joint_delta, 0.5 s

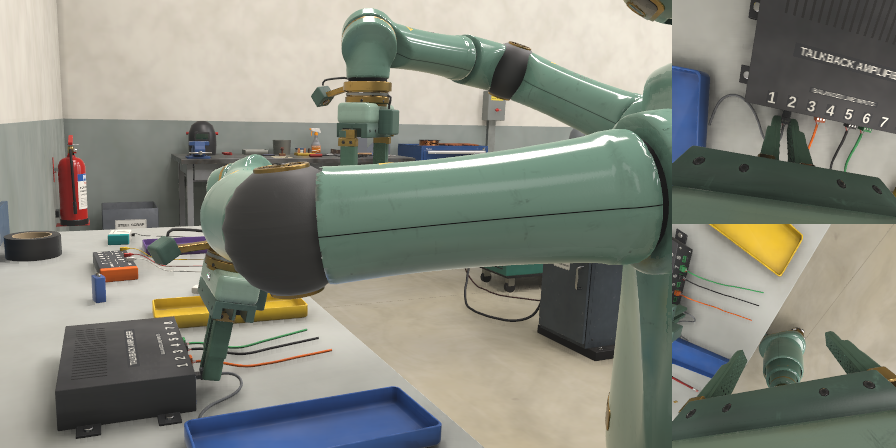R joints 126 28 -99 91 -105 114 -156, 509 -124 1082, 0 0 -100, 0 -100 0, 110. L joints 92 26 -86 84 107 -112 139, 587 156 890, 15 15 -98, 70 -71 0, 11. Torso joints 267. Camera 173 727 1179, 40 -90 -17, -91 -41 2

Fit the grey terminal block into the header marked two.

L499501504487497502485489
